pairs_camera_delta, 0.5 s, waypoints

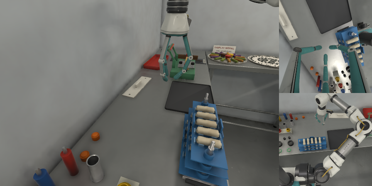R 110 -62 519, 1 85 53, 31 50 -81, 31, tips 0 -22 199, 19 11 199, -19 12 200. Base. Camera 414, -2 -86 -52

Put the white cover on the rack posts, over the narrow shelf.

position x=-1 y=+0 z=-2 rotation rx=+0.0 ry=+0.1 rz=-0.1 grip=-1 thumb thumb_x=+0 thumb_y=+0 thumb_z=+1 index index_x=+0 index_y=+0 index_z=+0 middle middle_x=+0 middle_y=+0 middle_z=+0 | base forward=+40 left=+10 turn_left=+0.0
